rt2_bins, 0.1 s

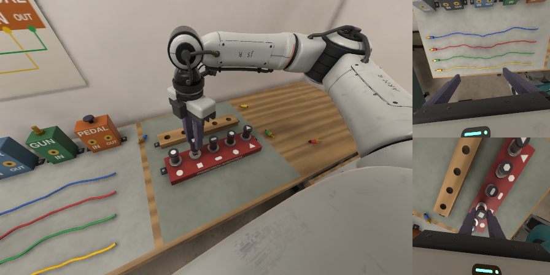R 426 -146 100, 0 0 -100, -96 -27 0, 32. L 365 474 282, 0 0 -100, 0 -100 0, 128. Base. Head -28 46. Camera 141 -38 436, 61 -32 -72, -47 -88 0

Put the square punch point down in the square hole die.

0 128 128 126 128 128 128 216 128 128 128 128 128 128 0 128 128 128 128 128
